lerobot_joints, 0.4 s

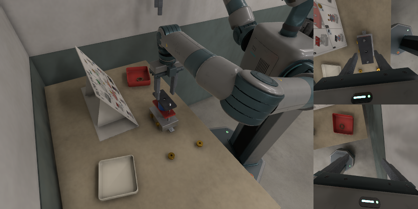R joints -18 131 26 87 128 -94 14, 522 -501 346, 0 0 -100, 0 -100 0, 128. L joints 111 24 -97 100 108 -89 5, 574 68 175, 0 0 -100, -94 -34 0, 65. Torso joints 630. Base. Camera 705 638 694, -12 -70 -71, -99 15 2
{"right_j1.pos": -17.6, "right_j2.pos": 130.8, "right_j3.pos": 25.6, "right_j4.pos": 86.8, "right_j5.pos": 128.4, "right_j6.pos": -94.1, "right_j7.pos": 13.9, "right_grip.pos": 100, "left_j1.pos": 110.6, "left_j2.pos": 24.3, "left_j3.pos": -96.7, "left_j4.pos": 100.4, "left_j5.pos": 108.3, "left_j6.pos": -88.5, "left_j7.pos": 4.7, "left_grip.pos": 51, "t1.pos": 629.8, "forward.pos": 0.0, "left.pos": 0.0, "turn_left.pos": 0.0}

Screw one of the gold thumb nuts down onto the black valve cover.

{"right_j1.pos": -17.7, "right_j2.pos": 130.8, "right_j3.pos": 25.6, "right_j4.pos": 86.8, "right_j5.pos": 128.4, "right_j6.pos": -94.1, "right_j7.pos": 13.9, "right_grip.pos": 100, "left_j1.pos": 113.0, "left_j2.pos": 34.9, "left_j3.pos": -96.4, "left_j4.pos": 102.9, "left_j5.pos": 109.6, "left_j6.pos": -92.5, "left_j7.pos": -2.5, "left_grip.pos": 51, "t1.pos": 629.8, "forward.pos": 0.0, "left.pos": -0.1, "turn_left.pos": 0.0}
